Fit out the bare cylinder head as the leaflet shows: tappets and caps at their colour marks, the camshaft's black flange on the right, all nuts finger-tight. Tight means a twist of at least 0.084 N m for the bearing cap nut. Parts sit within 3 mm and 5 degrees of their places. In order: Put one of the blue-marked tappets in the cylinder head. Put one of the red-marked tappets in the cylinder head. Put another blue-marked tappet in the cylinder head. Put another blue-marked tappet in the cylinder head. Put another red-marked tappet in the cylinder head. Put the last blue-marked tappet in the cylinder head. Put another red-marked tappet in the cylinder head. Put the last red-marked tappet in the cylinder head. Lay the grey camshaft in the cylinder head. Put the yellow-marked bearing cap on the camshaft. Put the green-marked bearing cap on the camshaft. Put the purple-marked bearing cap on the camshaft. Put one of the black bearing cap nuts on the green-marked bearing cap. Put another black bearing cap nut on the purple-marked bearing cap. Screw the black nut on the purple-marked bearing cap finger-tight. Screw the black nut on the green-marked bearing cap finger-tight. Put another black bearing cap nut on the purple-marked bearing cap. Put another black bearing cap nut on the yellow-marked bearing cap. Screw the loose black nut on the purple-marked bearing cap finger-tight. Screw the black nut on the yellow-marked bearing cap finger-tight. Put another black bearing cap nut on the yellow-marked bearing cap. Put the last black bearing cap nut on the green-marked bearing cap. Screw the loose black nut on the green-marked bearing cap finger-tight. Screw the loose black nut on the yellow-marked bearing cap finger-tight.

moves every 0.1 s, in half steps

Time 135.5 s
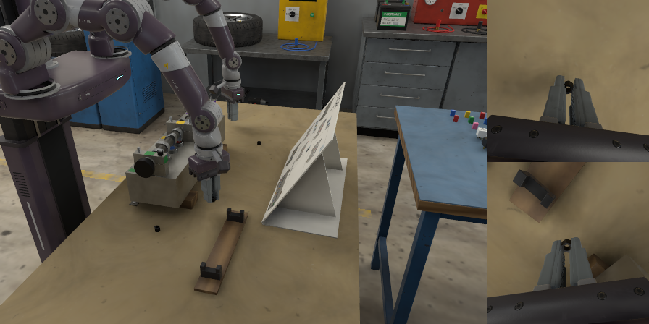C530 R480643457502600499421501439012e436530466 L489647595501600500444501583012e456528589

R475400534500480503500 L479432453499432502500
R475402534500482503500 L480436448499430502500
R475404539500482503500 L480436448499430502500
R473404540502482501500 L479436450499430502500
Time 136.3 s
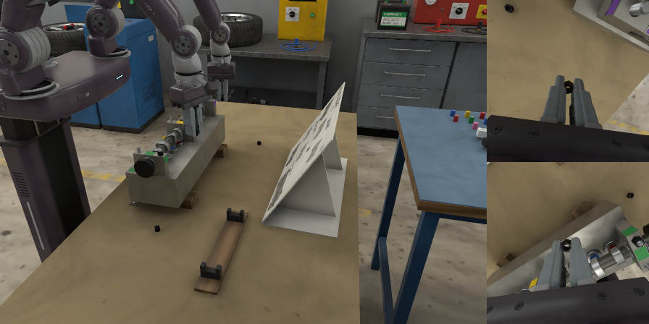C530 R469606474502600499439501421012e417497479 L481621576501600500400501501012e443503574

R449462580502482501500 L480434451499430502500
R443482588502480501500 L481436449499430502500
R441492591502482501500 L479440445499430502500
R442494589503482502500 L477450439499432502500
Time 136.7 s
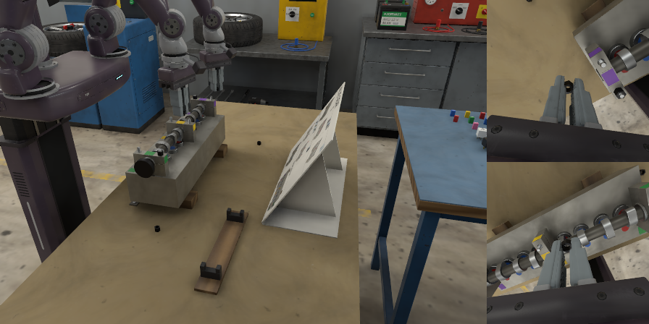C530 R457599494502600499452500413012e409491488 L477606564501600501416501445012e434494569

R443500585503482502500 L478470437500436500500
R450512575502484501500 L482490439500444500500
R469528549502488501500 L489512463499466502500
R487536520 L496524486
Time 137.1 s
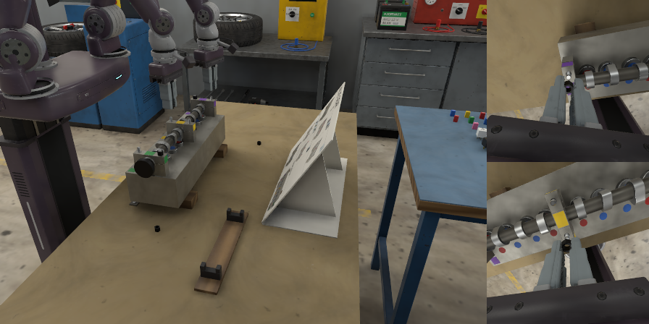C530 R448602509501600500462500408012e405491495 L473604553500600501443501418012e431492563

R496526505 L500518497
hold
hold
L496498499501500498500
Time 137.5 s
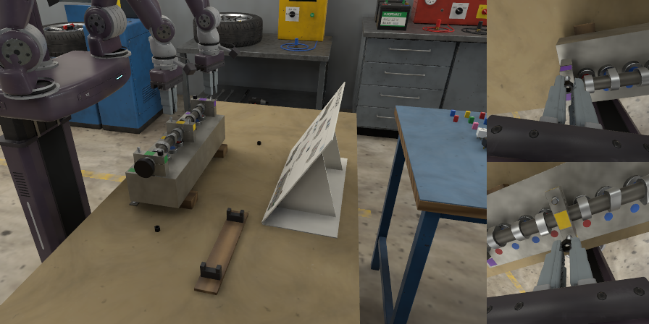C530 R448605510501600501462501407012e407492496 L473606553500600500444500417012e432493563

hold
hold
hold
L497498500
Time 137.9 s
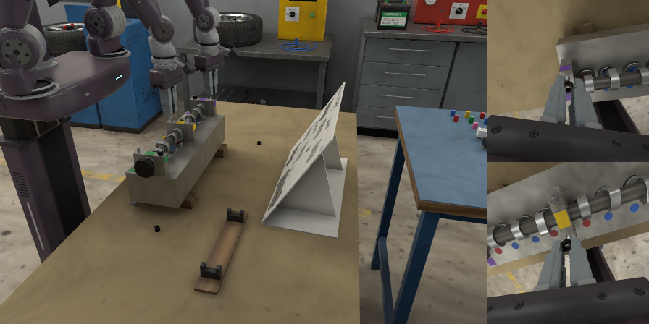C530 R447605510501600501462501407012e407492496 L473606553500600501444501417012e432493562

hold
L496498502
hold
hold
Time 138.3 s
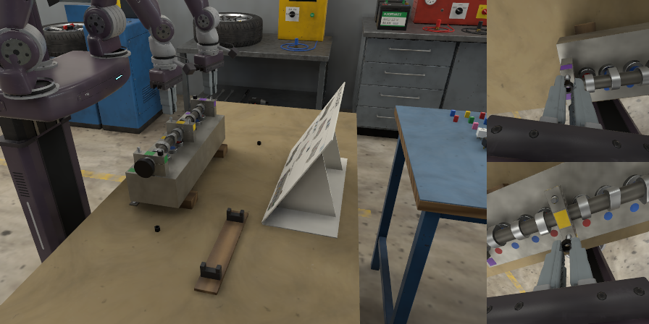C530 R447605510501600501462501407012e407492496 L473606553500600501444501417012e432493563

hold
R494502498 L500500497
R491506498 L500504497497500500500
R494506498 L498514499
R497508500 L497524500
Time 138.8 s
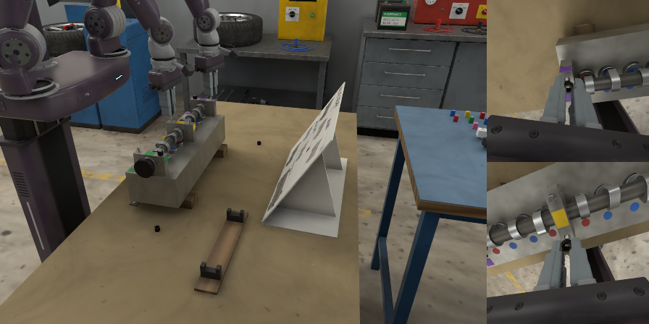C530 R447606509501600501462501407012e407493496 L473608553500600500444500417012e433494563

R498516499 L497518500
R498524499 L498506499
R497518498
hold
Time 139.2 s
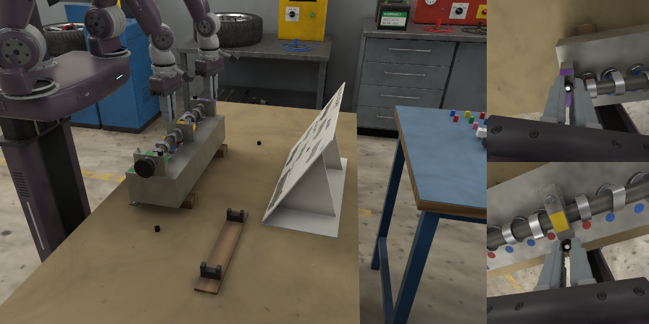C530 R446610509501600500462501407012e409495497 L473611553500600500444500417012e435496562

hold
R500500503501548498500 L498498499500548500500
R502500504501596498500 L498498499500596500500
R502500504500616500500 L498498499498616499500
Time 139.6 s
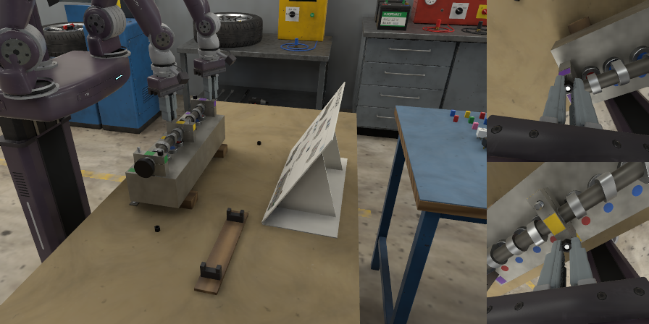C530 R447610510501600501442501419012e409495497 L473611553500600500426500433012e435496562

R503500502500618500500 L500498497498618499500
R504500501501618498500 L500496497500616500500
R504500501501618498500 L498496499500616500500
R504500498500618500500 L498496499498618499500
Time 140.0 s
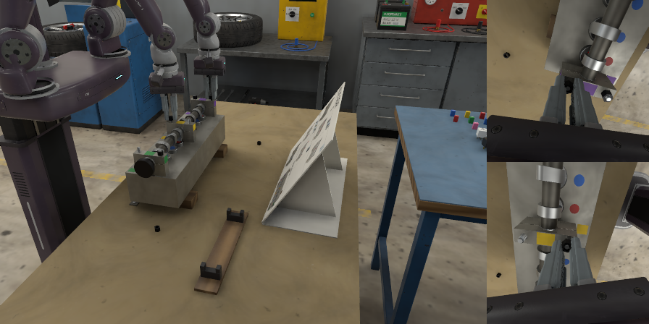C530 R448610510501600500400501503012e410495497 L473611553500600500403500524012e435496562

R504500498500620500500 L500496497498618499500
R502500497501620498500 L498496499500618500500
R502500497501618498500 L498496499500618500500
R501500496500618500500 L498496499500616500500
